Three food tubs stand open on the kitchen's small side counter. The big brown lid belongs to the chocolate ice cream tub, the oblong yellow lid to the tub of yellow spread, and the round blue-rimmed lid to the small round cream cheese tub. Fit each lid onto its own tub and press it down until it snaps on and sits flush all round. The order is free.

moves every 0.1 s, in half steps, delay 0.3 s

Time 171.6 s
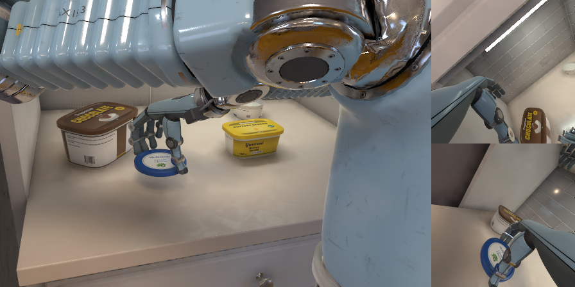C524 R482580411500600500423500564096t516530628i525643627m507642627r489637622l473639606e582536421 L455507424500600500534500406108t516477626i525345627m507345627r489344622l472344603e448521348

R539484602502518501500
R543490602501520498500
R546494602500520500500
R547498600500520500500
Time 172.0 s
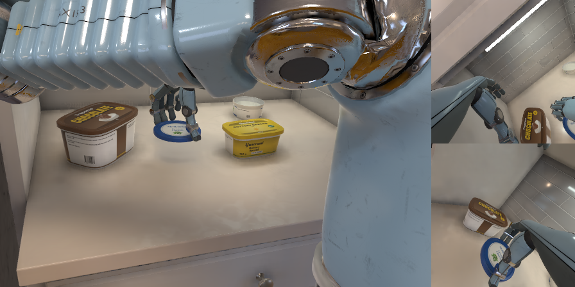C524 R489572436500600499430501572096t516530628i525643627m507642627r489637622l473639606e590530427 L455507423500600500534500406108t516477626i525345627m507345627r489344622l472344603e448521348

R548500599502518501500
R548500599503518500500e524486508
R548498599501520498500
R548498599500520500500
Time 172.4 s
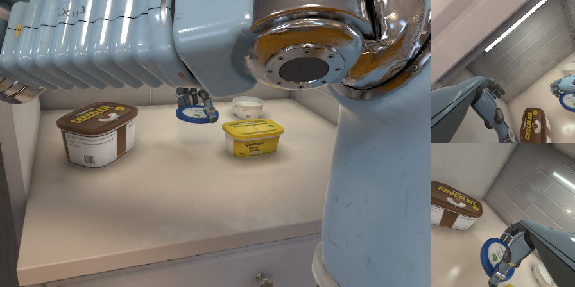C524 R498571459500600499442501581096t516530628i525643627m507642627r489637622l473639606e597527429 L455507423500600500534500406108t516477626i525345627m507345627r489344622l472344603e448521348

R548498599502520501500
R550498597502520501500
R551498598502520501500
R552498597503518500500
